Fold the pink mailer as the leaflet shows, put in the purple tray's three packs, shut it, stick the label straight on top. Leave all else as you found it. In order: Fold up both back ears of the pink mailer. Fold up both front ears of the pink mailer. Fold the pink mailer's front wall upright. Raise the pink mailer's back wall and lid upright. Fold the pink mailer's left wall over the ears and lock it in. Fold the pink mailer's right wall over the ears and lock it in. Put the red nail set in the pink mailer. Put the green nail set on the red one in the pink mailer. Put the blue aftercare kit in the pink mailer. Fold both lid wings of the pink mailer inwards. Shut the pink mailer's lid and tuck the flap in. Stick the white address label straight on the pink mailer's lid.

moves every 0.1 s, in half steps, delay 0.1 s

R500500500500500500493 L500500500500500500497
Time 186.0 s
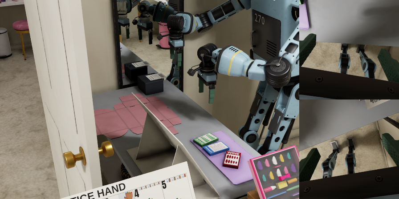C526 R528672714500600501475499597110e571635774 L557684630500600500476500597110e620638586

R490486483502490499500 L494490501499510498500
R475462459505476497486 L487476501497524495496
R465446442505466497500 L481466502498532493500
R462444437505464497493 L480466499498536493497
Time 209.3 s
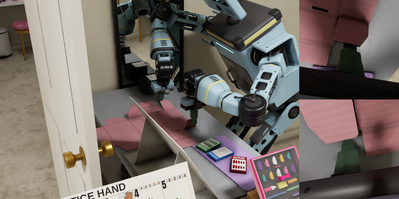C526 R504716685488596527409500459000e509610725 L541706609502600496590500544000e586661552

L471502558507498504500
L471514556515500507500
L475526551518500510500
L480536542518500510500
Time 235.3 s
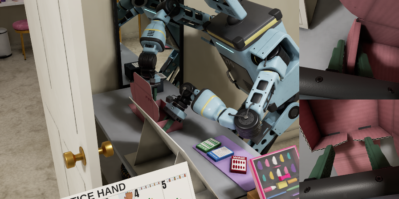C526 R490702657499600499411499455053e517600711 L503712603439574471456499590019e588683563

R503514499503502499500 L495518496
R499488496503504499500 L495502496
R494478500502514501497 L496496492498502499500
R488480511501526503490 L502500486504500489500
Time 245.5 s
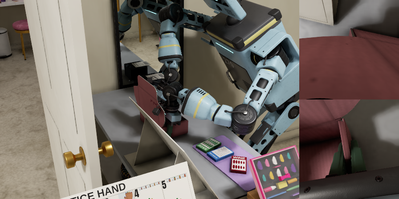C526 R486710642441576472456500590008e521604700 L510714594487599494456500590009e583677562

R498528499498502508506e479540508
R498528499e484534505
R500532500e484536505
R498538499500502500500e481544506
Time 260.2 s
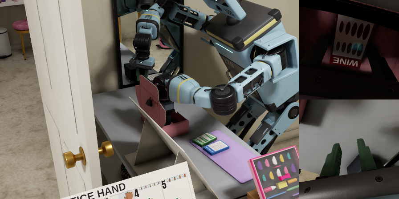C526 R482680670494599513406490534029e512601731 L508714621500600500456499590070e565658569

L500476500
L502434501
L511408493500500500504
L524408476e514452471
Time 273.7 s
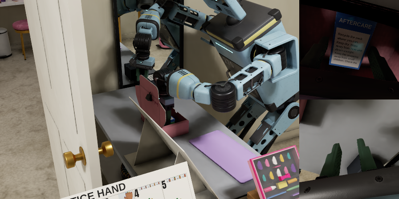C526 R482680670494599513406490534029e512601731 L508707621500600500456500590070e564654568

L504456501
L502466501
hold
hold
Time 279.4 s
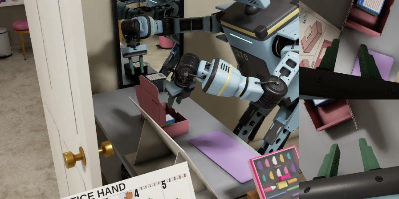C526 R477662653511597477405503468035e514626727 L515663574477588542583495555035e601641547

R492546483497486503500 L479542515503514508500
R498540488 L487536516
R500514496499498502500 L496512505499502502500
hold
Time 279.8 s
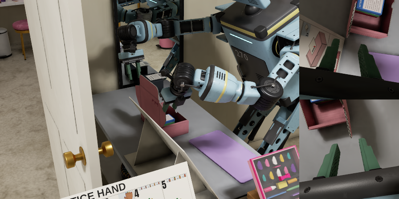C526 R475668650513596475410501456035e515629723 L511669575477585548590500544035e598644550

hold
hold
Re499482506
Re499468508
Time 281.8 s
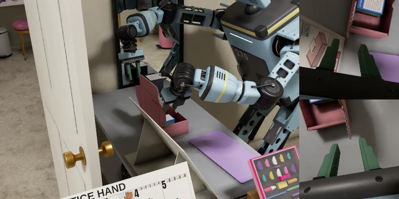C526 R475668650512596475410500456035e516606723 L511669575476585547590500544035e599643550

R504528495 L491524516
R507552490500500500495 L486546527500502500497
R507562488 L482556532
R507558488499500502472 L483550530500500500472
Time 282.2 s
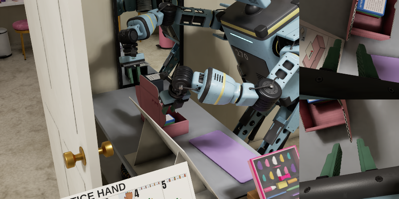C526 R476674649512596475410500456028e516609722 L510674578477585547590500544028e597646551

R503534493 L490528518500500500500
R501508498500500500500 L498506506
hold
R503500499500504500500 L502500501500496500500
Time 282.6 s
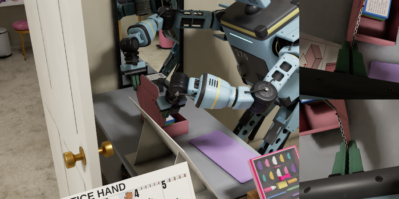C526 R476682648512596475410500456002e515613721 L507681582477585547590500543003e596649554

R508500501499518502500 L507502503499482502500
R513500505498530504500 L512500507498470504500
R517500505498536504500 L513500510498464504500
R516500504497536503500 L513500510500464504500
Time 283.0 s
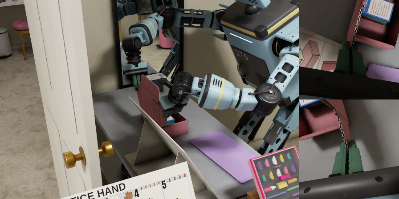C526 R478682648508596473405498468002e515612725 L509681583470585544584502554002e600651551

R516500503497536503500 L512500512500464504500
R514500502497538503500 L512500512500462504500
R517500501497538503500 L512502514500462504500
R517502501497538501500 L510502513500464504500
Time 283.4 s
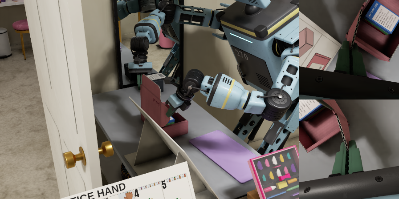C526 R482682649497595470400496495002e516607731 L512681585456584533566505575002e608655548

R515502500497538501500 L509502515500464504500
R516502498497536503500 L509502515500464504500
R516502498497536503500 L509502515500464504500
R517502496496536500500 L507502514500464504500
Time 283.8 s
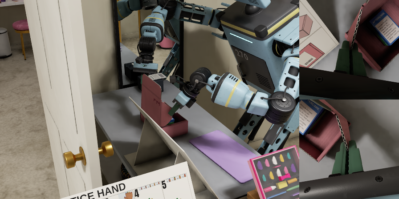C526 R485683649487594470403494523002e517602732 L514681588446582520542506590002e611657547

R515504495496538500500 L505504515500464504500
R513502495495538502500 L505504515502462505500
R513502495495538502500 L505504515502462505500
R514502493495536502500 L503502514502464505500
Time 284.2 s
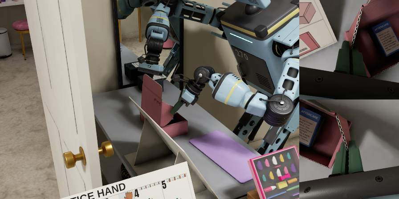C526 R488683648477593471413494549002e518597730 L515682591439579504515506599002e611661549

R514504493494536499500 L502504516502464505500
R512502492494538499500 L502504516502464505500
R512502492493538501500 L500504515502464505500
R510502491493536501500 L500504515501464507500
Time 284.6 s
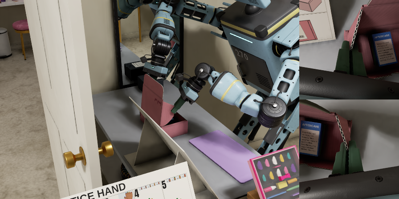C526 R491684646469592475430496571002e519595726 L516682594437577489488504599002e607666555

R512504492491536505500 L500506515501464509500
R514506493489536506500 L503506514501466513500
R514508493487534510500 L505508515499468517500
R515512495486530513500 L507512514496472520500
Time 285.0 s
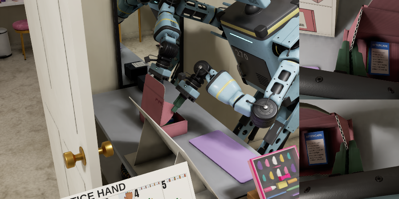C526 R494684644459589478451499587002e520594721 L516683598437573473462501592002e603671562

R514516502484518522500 L509518510492482525500
R514520508484508528500 L512522507487492529500
R513522510484502532500 L516524504482500532500
R513524510486498533500 L518524503480504531500
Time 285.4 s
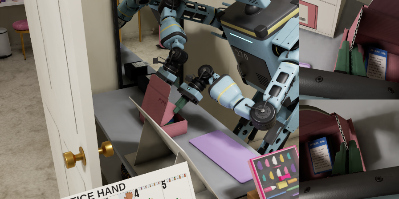C526 R498688645441576474463503593002e518600718 L518687601427556460450496587002e607678566

R511524511488494534500 L517526501479506530500
R509522510491492531500 L513524499480508526500
R506514507495496517500 L507516499487506516500
R501504503498500506500
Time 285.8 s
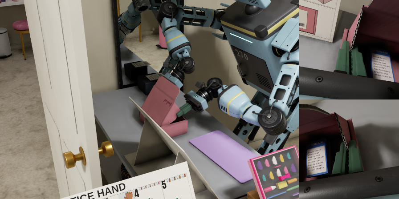C526 R500693646428559465457502591002e517608717 L521691601416535458455498589002e614681564

L501502498
hold
R499502502500502500515
hold
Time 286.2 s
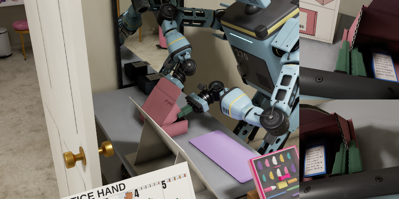C526 R500693647426557464457501590010e517609717 L521692601415532458456499590002e615682564

hold
hold
R507494503
R532476516502498501500
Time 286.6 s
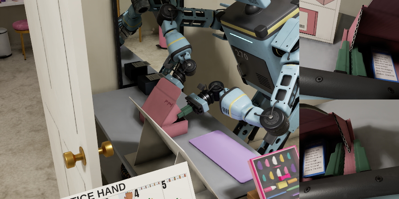C526 R500693647426557465458501591017e517609717 L521692601415533458455499590002e615682564

R550460526
R543466522502498501500
R523480518503498497503
R504494536509500484500
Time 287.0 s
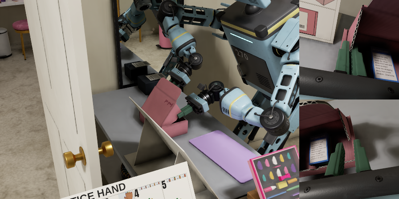C526 R509686651426557464456500590017e517605719 L521692601415532458455499590002e615682564

R492496555515498476506
R489488547518492477500
R488478528522484483505
R490472509525480487500
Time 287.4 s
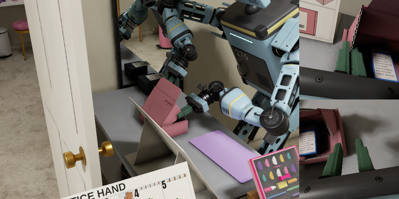C526 R507684660437571469452497588028e518598732 L521692601415533458455499590002e615682564

R488468502525476491504
R489466500525474491500
R489466500525474491505
R491464501525474493500
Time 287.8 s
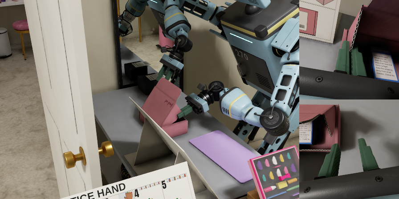C526 R505677661448581472437486576037e523586735 L521692601415533458455500590002e615682564

R488466502527474494504
R490468498525474493500
R491472492523474492505
R492478488521472492500
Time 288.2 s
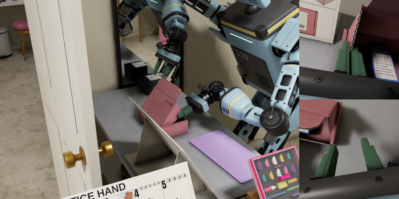C526 R503670661458588478422477559046e529576734 L521692601415533458455499590002e615682564

R493482482519468491505
R493484482517468490500
R491484481517468490505
R493484482517470490500
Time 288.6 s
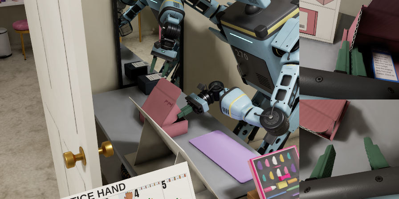C526 R501666657469593482410476536056e530575732 L521692601415533458455499590002e615682564

R493484482517470490505
R493482482517468492500
R493482480517468492505
R495486476515468489500
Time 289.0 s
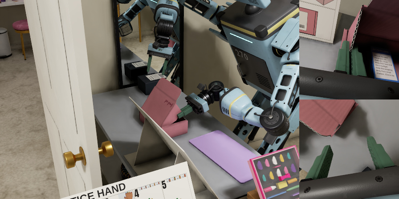C526 R499662652480597489402481508066e527580728 L521692601415533458455499590002e615682564

R501488468514468488500
R510494456511468489500
R517498444510466491505
R519502439508466491500
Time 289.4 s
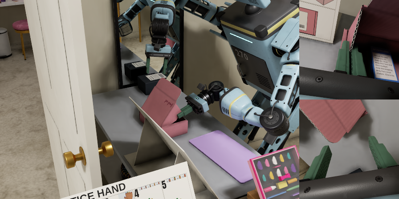C526 R500660645489599494402489486071e525584721 L521692601415533458455499590002e615682564

R521502440509468489503
R521500440509468489500
R519500445507470490500
R511500468504482495500
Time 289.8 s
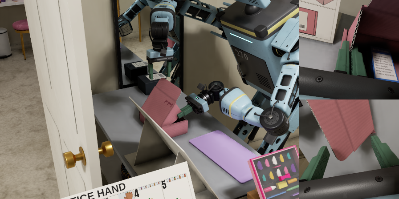C526 R504660632499600499408498461074e525590707 L521692601415533458455499590002e615682564

hold
hold
hold
R499506497500500500500
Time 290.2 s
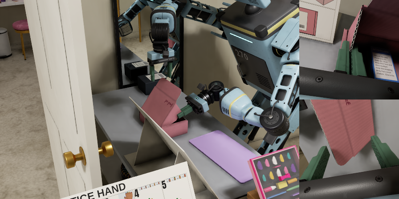C526 R505660629500600500410500457074e525592702 L521692601415533458455499590002e615682564

R501528483500496500500
R504548476500494500500
R510550487
R513544499
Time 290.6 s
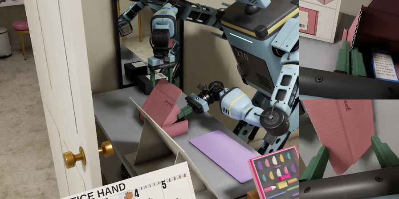C526 R506666626500600501411501454075e525596699 L521692601416533457455500589002e615682564

R513548505
R511550505
R507550503
R503546499
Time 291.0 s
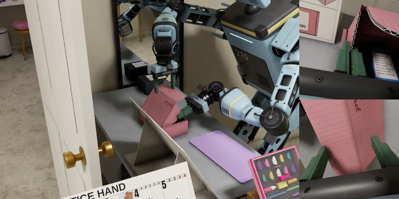C526 R509675627501600501411501454075e524600699 L521692600416533457454500589002e615682564

R497546497
R492544494
R488544493
R483540493
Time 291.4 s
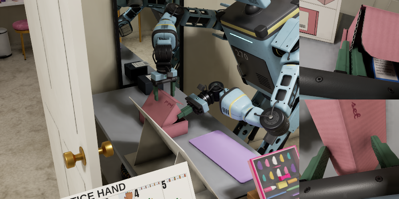C526 R508684627500600501411501454074e523605698 L521692601416532457455500589002e615682564

R482536492
R483530493
R491518496
hold
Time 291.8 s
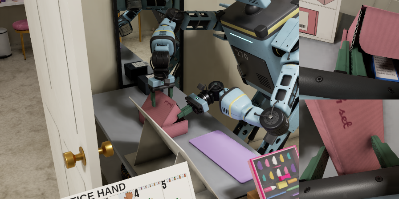C526 R505690625500600500411500454075e523610696 L521692601416533457455500589002e615682564

hold
hold
L500498500502502501515
hold
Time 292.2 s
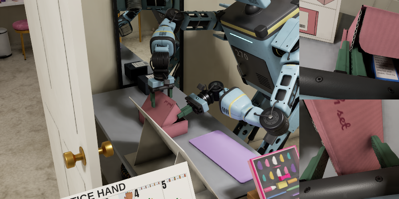C526 R505691625499600500411500454075e523611696 L521692601416533457455500589003e615682564

L500500500
hold
L507500503
L537488516498500499500
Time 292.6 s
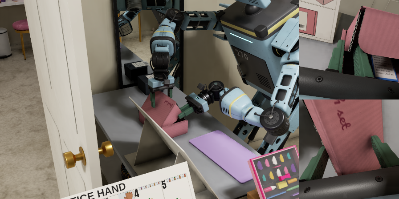C526 R505691625499600500411499454075e523611696 L521692601415533458456499590017e615681564

L560478528498502499500
L551482524
L530488506501500498503
L526486479506500485500
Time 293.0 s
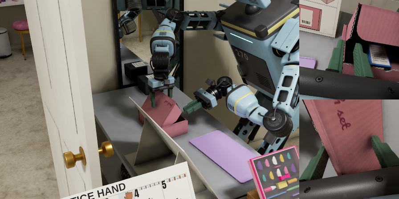C526 R505691625499600500411499454075e523611696 L532688605415533459457500590021e619683564

L531480457514500473500
L525474452516500468500
L516468457514500467506
L507464464514498467500
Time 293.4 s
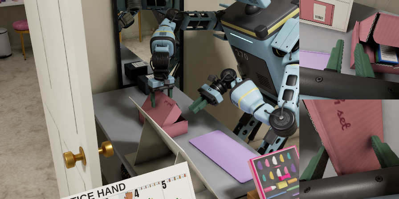C526 R505691625499600500411499454075e523611696 L537682596425555464457500590026e621678556

L503464467516498468504
L503462468516500468500
L501464472515500469500
L500478485510500482500
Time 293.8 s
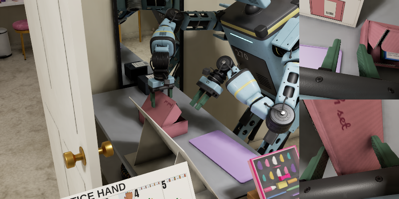C526 R505691625499600500411499454075e523611696 L538675590438573470457500590030e616673554

hold
hold
hold
R503508503499500502500
R507514505495500507500
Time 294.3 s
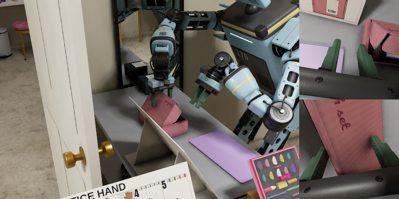C526 R505691625499600500411499454075e523611696 L538673589442576472457500590030e614670554

R510520507493502510500
R512524507495502513500
R512526507495500513500
R512528507495500511500
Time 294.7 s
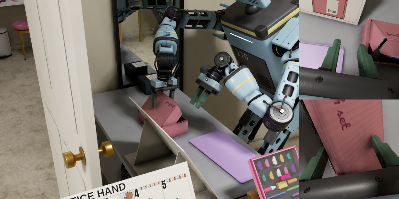C526 R506693626488599494412487455076e522608699 L538673589442576472457500590030e614670554

R512528507496500505500
R510528507499500502500
R510528507503500493500
R508524506510500482510
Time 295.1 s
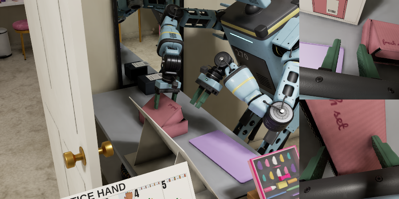C526 R508696626481598490413479455076e522607700 L538673589442576472457500590030e614670554

R508518506513500475500
R512514507514500471516
R514512508510500476500
R514514508
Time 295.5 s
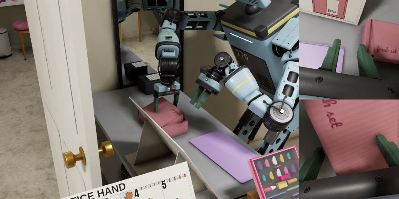C526 R510699627495600498411494454097e521612698 L538673589442576472457500590030e614670554

R512518507
R508520506
R505518504
hold
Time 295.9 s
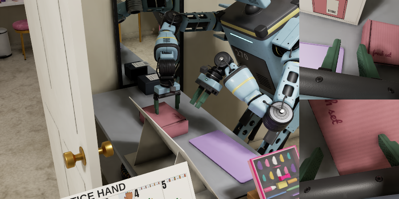C526 R511701628499600499411498454098e521614698 L538673589442576472457500590030e614670554

hold
R503504503503500497505 L500494500
R500484504 L500462500e477470488
R496460505501498498500 L498428499e462430473
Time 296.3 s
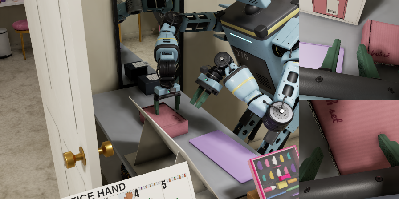C526 R512702629499600500411499454103e521614698 L538672589442576472457500590030e612668553

R494442504 L498412499e460404466
R499444502 L500412500501500498500e466396468
R502468501 L500410500e473392471
R502490501 L500412500e482392477
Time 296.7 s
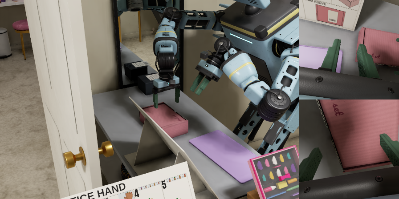C526 R511692629500600499412499453103e521609701 L538656589442576472457500590030e606652548

L498412499e491390481
L500418500e500396485
L500446500e501436494
Le501480498
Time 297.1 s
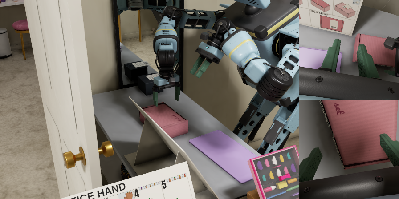C526 R511690629500600500412500453103e521608701 L538637589442577472457500590030e603628543

hold
hold
hold
R500500500 B500502500
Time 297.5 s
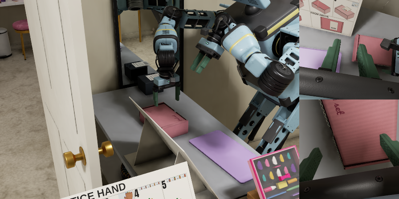C526 R511690629500600500412500453103e521609701 L538635589442577472457500590030e603626543

B501506500
B502510500
B502514500
B502518500
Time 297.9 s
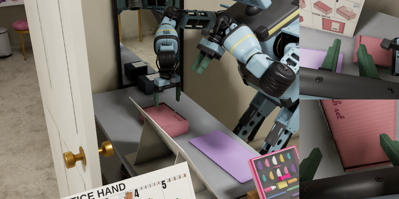C526 R512690626500600500412500453103e521609699 L539635586442577472457500590030e604626541

B503522500
B504525500
B504528500
B505531499
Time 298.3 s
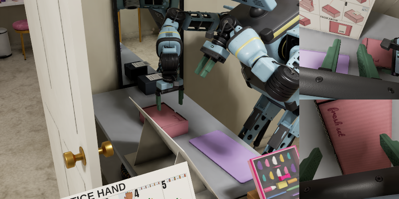C526 R515690615500600500412500453103e525609687 L542635575442577472457500590030e607626529

B505533499
B505534500
L500500500 B505536500
B505538500
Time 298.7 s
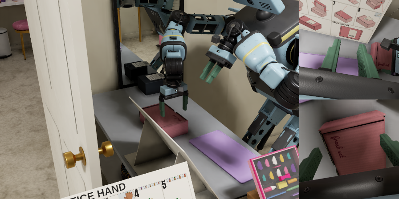C526 R519690601500600500412500453103e528609672 L546635560442577472457500590030e611626514

B505538500
B506538500
B506538499
B505537499
